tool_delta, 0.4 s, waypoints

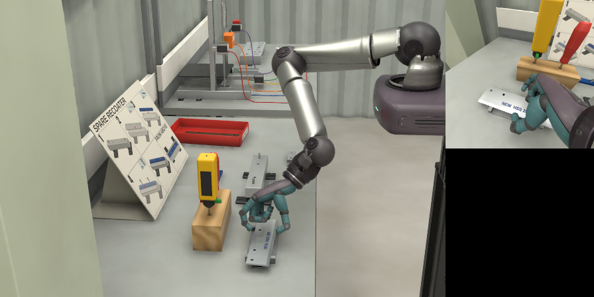R 75 711 1157, -14 85 -51, -98 -4 20, 36, tips 15 11 112, 15 82 113, 6 43 74, -10 40 66, -21 39 59. Base. Camera 752, -1 39 92, 100 3 0

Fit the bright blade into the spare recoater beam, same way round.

R486500523500500500501t500499500i500500500m500500500r500500500l500500499 B500500500
